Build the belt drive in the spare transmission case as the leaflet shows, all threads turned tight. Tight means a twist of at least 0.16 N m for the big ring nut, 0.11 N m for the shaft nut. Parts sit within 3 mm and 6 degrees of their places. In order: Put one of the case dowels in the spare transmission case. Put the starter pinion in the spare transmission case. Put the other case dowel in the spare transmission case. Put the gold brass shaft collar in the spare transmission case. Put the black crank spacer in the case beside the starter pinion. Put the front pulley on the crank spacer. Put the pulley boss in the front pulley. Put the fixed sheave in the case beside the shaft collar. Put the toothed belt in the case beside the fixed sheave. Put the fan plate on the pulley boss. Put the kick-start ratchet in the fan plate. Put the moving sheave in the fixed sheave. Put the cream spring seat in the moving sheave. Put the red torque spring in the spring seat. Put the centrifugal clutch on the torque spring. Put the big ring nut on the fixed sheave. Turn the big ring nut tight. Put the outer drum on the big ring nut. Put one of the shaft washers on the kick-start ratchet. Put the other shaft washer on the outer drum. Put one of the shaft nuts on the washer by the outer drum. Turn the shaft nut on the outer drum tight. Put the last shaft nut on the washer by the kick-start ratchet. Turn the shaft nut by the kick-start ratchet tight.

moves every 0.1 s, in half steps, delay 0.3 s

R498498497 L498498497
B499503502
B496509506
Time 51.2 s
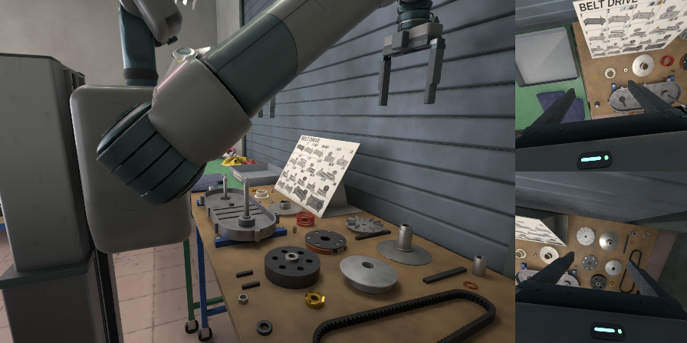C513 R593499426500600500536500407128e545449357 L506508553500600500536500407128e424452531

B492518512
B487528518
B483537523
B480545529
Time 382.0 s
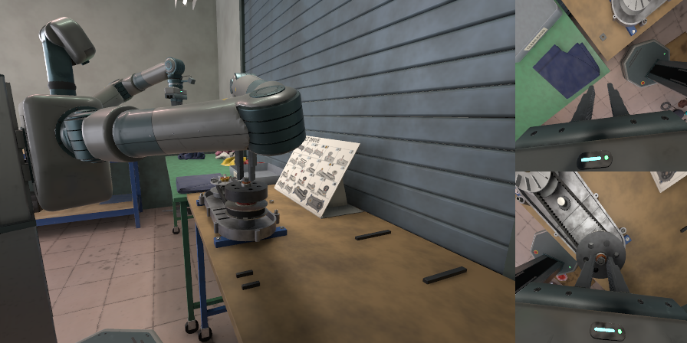C513 R489552442500600500589500455028e504507358 L405519561500600500484500401031e327473583

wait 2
R501500497500546500500e508492516
R501500497500590500500
R501500497502622499500
R501500497502632499500e505486516
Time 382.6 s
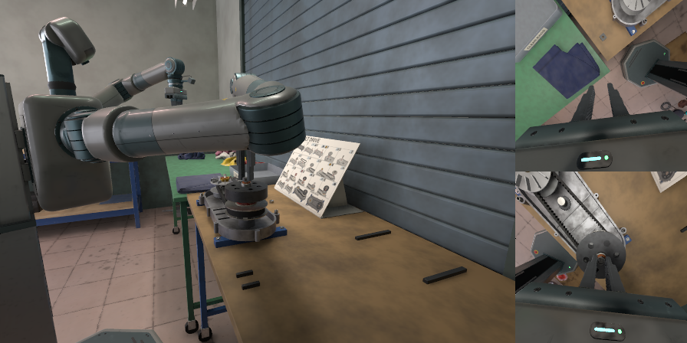C513 R489552442500600500589500454018e504507358 L405519561500600500484500401031e327473583

R501500497500636500500
R500500496500636500500
R501500497500636500500
R501500497500636500500
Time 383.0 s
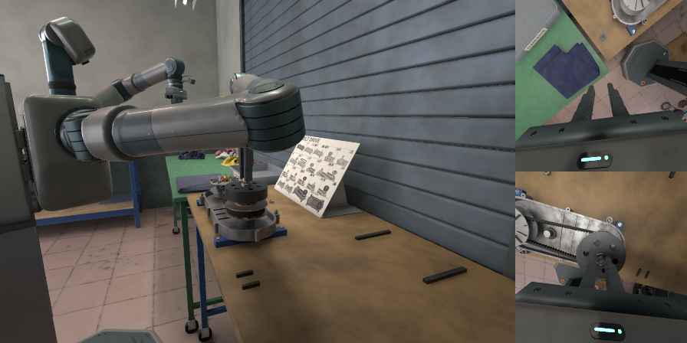C513 R489552442500600500539500408018e504506358 L405519561500600500484500401031e327473583

R501500497500636500500e507490519
R501500497500636500500
R501500497500636500500
R500502496500636500500e505486520
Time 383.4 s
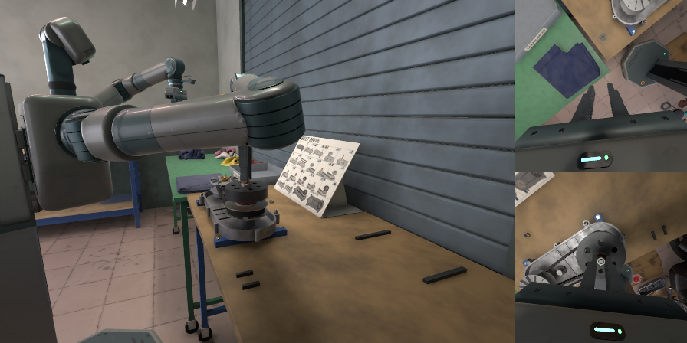C513 R489553442500600500470500405018e504505358 L405519561500600500484500401031e327473583

R500502496500634500500
R500502496500634500500
R500502496500636500500
R501502497500636500500e506486522
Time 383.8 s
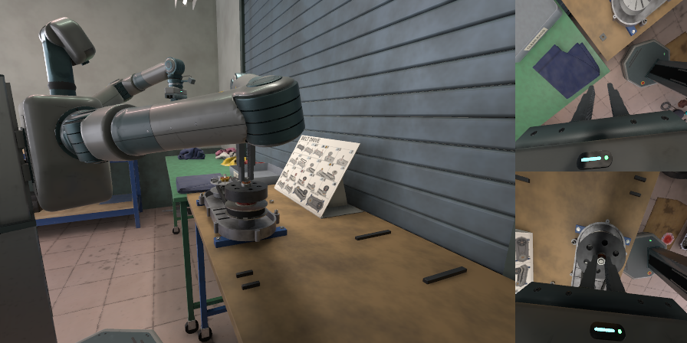C513 R489553442500600500406500465018e503504357 L405519561500600500484500401031e327473583

R501502497500636500500
R501502497500636500500
R500502496500636500500
R500502496500636500500e505486520
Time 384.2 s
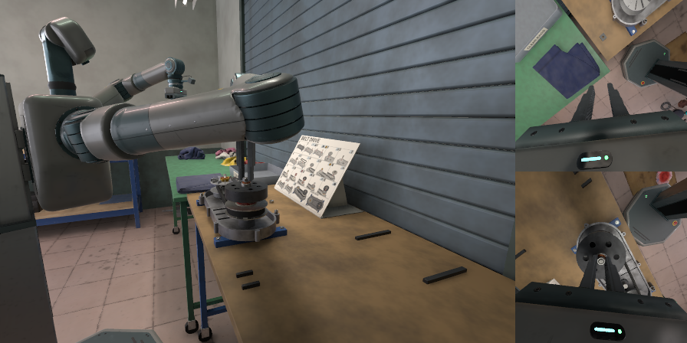C513 R489553442500600500410500543018e503502357 L405519561500600500484500401031e327473583

R500502496500636500500
R500502496498636501500
R500502496498634501500
R501502497498634501500e507482524
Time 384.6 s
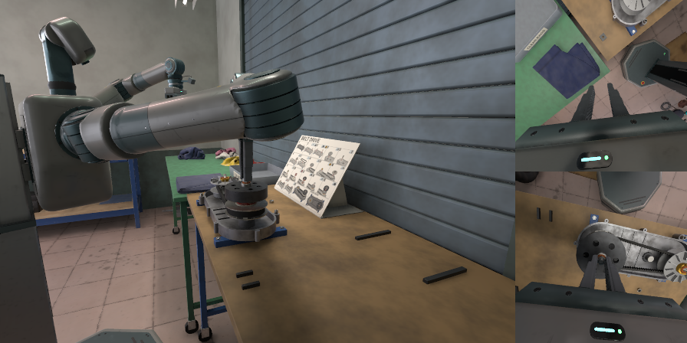C513 R489553442500600501460499592018e502501356 L405519561500600500484500401031e327473583

R501502497500636500500
R501502497500628500500
R500502496500592500500
R500502496500548500510
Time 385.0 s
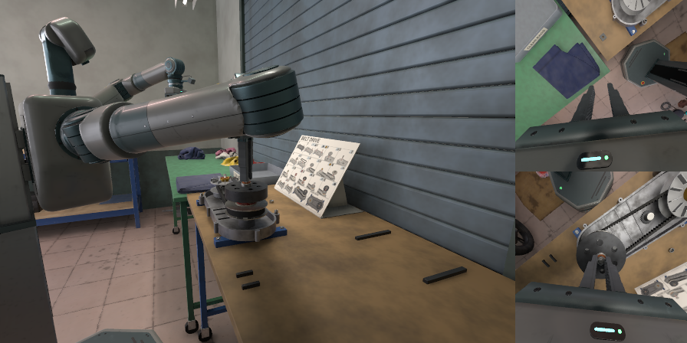C513 R489553442500600500538500593018e502500356 L405519561500600500484500401031e327473583

hold
hold
R501500497
hold
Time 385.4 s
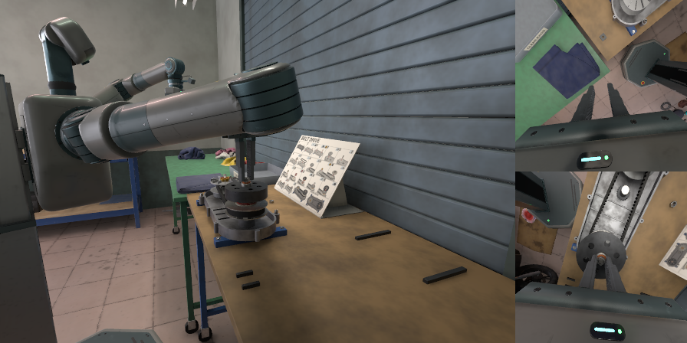C513 R489553442500600500583500555028e502499356 L405519561500600500484500401031e327473583

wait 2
R500500496500456500500
R500500496500410500500
R500502496500378500500e510502524
R499502498500368500500
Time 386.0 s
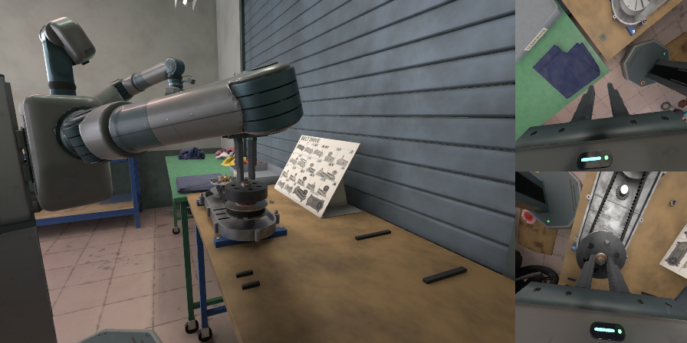C513 R489553442500600500583500556028e502499356 L405519561500600500484500401031e327473583

R499502498500366500500
R499500498500364500500e510498524
R501502497500364500500
R501500497500364500500
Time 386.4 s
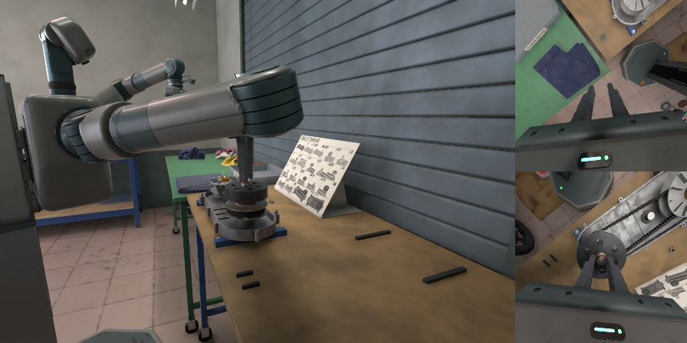C513 R489553441500600500528500596028e502500356 L405519561500600500484500401031e327473583

R500500496500366500500
R500500496500366500500
R500502496501364502500e509502518
R501502497501364502500
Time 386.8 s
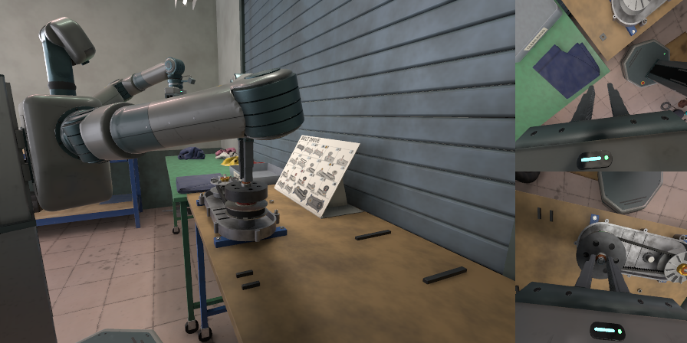C513 R489553442500600500459500591028e503501357 L405519561500600500484500401031e327473583

R501502497501364502500
R501502497500364500500
R501500497502364499500e509502523
R500502496500364500500
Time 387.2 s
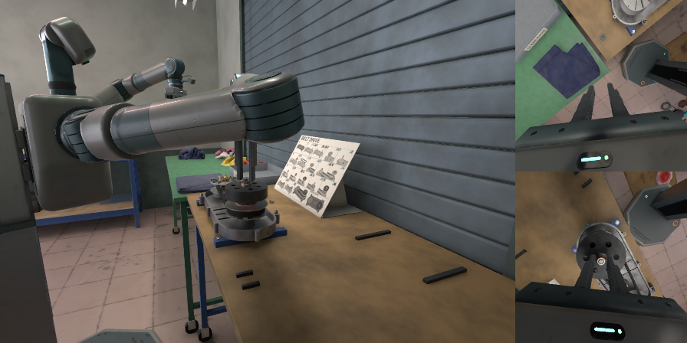C513 R489553442500600500403500525028e503502357 L405519561500600500484500401031e327473583

R500500496500366500500
R500500496500366500500
R501500497500364500500e510502524
R499502498500364500500
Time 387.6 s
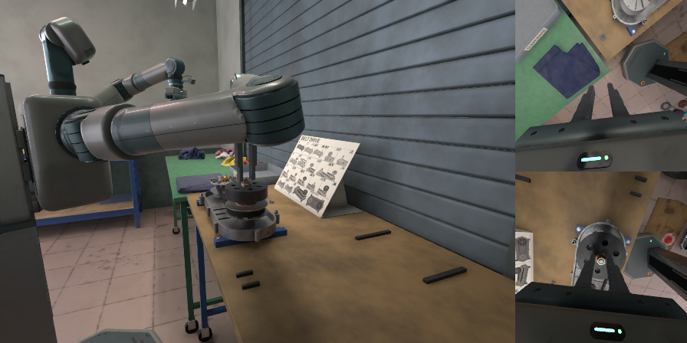C513 R489553442500600500415500447028e503503357 L405519561500600500484500401031e327473583

R499502498500364500500
R498502497500364500500
R500500496500364500500e510504520
R500502496500366500500
